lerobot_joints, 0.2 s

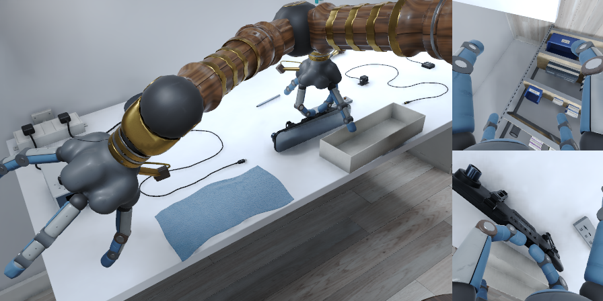R joints 14 63 -78 83 61 -97 155, 696 57 77, 0 -1 -100, -2 -100 1, 14, tips 0 -17 163, 146 0 158, 0 17 163, -146 0 158. L joints 0 78 91 123 -33 -75 -78, 451 835 281, 41 65 -64, -47 -46 -76, 195, tips 0 110 179, 110 0 179, 0 -110 179, -110 0 179. Torso joints 301. Camera -112 824 712, 72 -39 -57, -53 -85 -8
{"right_j1.pos": 13.9, "right_j2.pos": 62.6, "right_j3.pos": -78.0, "right_j4.pos": 82.8, "right_j5.pos": 60.9, "right_j6.pos": -97.3, "right_j7.pos": 155.5, "right_grip.pos": 7, "right_thumb_x.pos": 0.0, "right_thumb_y.pos": -16.8, "right_thumb_z.pos": 162.6, "right_index_x.pos": 145.7, "right_index_y.pos": 0.0, "right_index_z.pos": 157.5, "right_middle_x.pos": 0.0, "right_middle_y.pos": 16.6, "right_middle_z.pos": 162.6, "right_ring_x.pos": -145.6, "right_ring_y.pos": 0.0, "right_ring_z.pos": 157.5, "left_j1.pos": 0.0, "left_j2.pos": 78.0, "left_j3.pos": 91.4, "left_j4.pos": 122.9, "left_j5.pos": -33.1, "left_j6.pos": -74.7, "left_j7.pos": -77.9, "left_grip.pos": 100, "left_thumb_x.pos": 0.0, "left_thumb_y.pos": 109.8, "left_thumb_z.pos": 178.8, "left_index_x.pos": 109.8, "left_index_y.pos": 0.0, "left_index_z.pos": 178.8, "left_middle_x.pos": 0.0, "left_middle_y.pos": -109.8, "left_middle_z.pos": 178.8, "left_ring_x.pos": -109.8, "left_ring_y.pos": 0.0, "left_ring_z.pos": 178.8, "t1.pos": 301.3}

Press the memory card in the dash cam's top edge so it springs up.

{"right_j1.pos": 13.9, "right_j2.pos": 62.4, "right_j3.pos": -78.1, "right_j4.pos": 82.7, "right_j5.pos": 60.6, "right_j6.pos": -97.1, "right_j7.pos": 155.4, "right_grip.pos": 7, "right_thumb_x.pos": 0.0, "right_thumb_y.pos": -16.5, "right_thumb_z.pos": 162.4, "right_index_x.pos": 146.5, "right_index_y.pos": 0.0, "right_index_z.pos": 157.8, "right_middle_x.pos": 0.0, "right_middle_y.pos": 16.5, "right_middle_z.pos": 162.6, "right_ring_x.pos": -146.5, "right_ring_y.pos": 0.0, "right_ring_z.pos": 157.9, "left_j1.pos": 0.0, "left_j2.pos": 78.0, "left_j3.pos": 91.4, "left_j4.pos": 122.9, "left_j5.pos": -33.1, "left_j6.pos": -74.7, "left_j7.pos": -77.9, "left_grip.pos": 100, "left_thumb_x.pos": 0.0, "left_thumb_y.pos": 109.8, "left_thumb_z.pos": 178.8, "left_index_x.pos": 109.9, "left_index_y.pos": 0.0, "left_index_z.pos": 178.8, "left_middle_x.pos": 0.0, "left_middle_y.pos": -109.9, "left_middle_z.pos": 178.8, "left_ring_x.pos": -109.9, "left_ring_y.pos": 0.0, "left_ring_z.pos": 178.8, "t1.pos": 301.3}
